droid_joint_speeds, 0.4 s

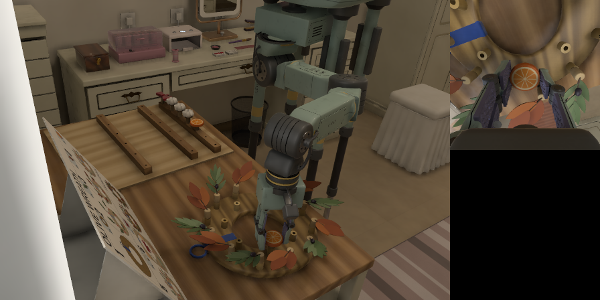R joints -71 99 87 66 83 96 -46, 728 387 67, 0 0 -100, -77 63 0, 41. Torso joints 589. Base. Camera 1293 723 672, -65 -55 -52, -67 74 5

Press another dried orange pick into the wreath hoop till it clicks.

[0.00, 0.00, 0.00, 0.00, 0.00, 0.00, 0.01, 0.53, 0.000, 0.000, 0.000, 0.000]
